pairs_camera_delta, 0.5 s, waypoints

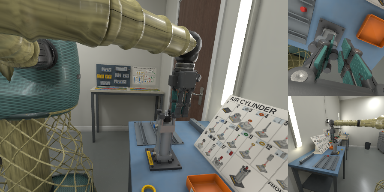R 131 56 487, -6 97 22, 23 23 -95, 20. Base. Camera 376, 6 -97 -22

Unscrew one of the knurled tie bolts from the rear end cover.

position x=-4 y=-3 z=+8 rotation rx=+2.1 ry=-28.2 rz=-6.3 grip=+15 | base forward=+0 left=+0 turn_left=+0.0
